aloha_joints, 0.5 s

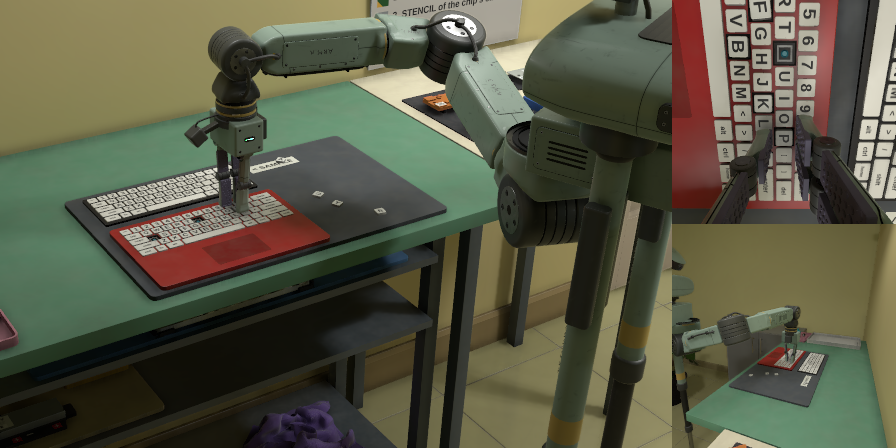R joints 44 108 -85 100 -71 92 -9, 718 73 37, 0 0 -100, 91 -41 0, 21. Torso joints 573. Base. Camera -258 1358 877, 46 -75 -48, -84 -54 3
[0.769, 1.893, -1.476, 1.745, -1.236, 1.604, -0.156, 0.17, 0.573, 0.000, 0.000, 0.000]

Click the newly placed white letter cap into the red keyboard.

[0.768, 1.895, -1.473, 1.742, -1.234, 1.606, -0.157, 0.00, 0.573, 0.000, 0.000, 0.000]
